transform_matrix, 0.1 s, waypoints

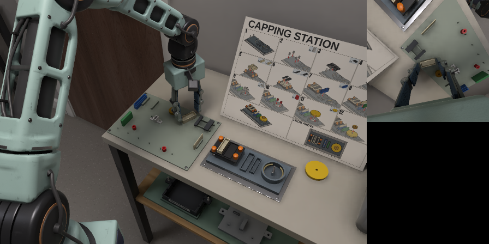R 506 -257 43, 1 0 -100, -47 88 -1, 56. Base. Camera -205 -255 775, 67 1 -74, -5 -100 -6
matrix: -0.881 -0.474 0.006 0.506 -0.474 0.881 -0.004 -0.257 -0.003 -0.007 -1.000 0.043; gripper: 0.056
base: 0.000 0.000 0.000

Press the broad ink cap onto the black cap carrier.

matrix: -0.877 -0.480 0.007 0.506 -0.480 0.877 -0.004 -0.257 -0.005 -0.007 -1.000 0.031
base: 0.000 -0.001 0.001
